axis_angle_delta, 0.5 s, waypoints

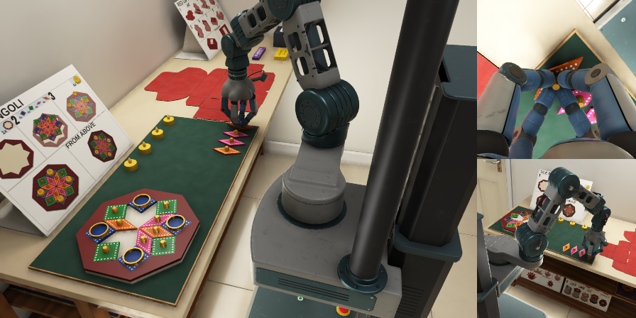R 359 -380 39, 0 0 -100, -2 100 0, 10, tips 0 -16 157, 15 0 157, 0 13 156, -13 0 156. Base. Camera 7 636 665, 27 -76 -59, -95 -31 -4

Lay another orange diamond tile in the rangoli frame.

position: 1.5 7.6 3.5; rotation: 0.00 0.01 -1.00 17.0; gripper: 0.0; thumb: 0.0 0.4 -0.2; index: -0.8 0.0 -0.4; middle: 0.0 -0.6 -0.3; ring: 0.8 0.0 -0.4
base: 0.0 0.0 0.0
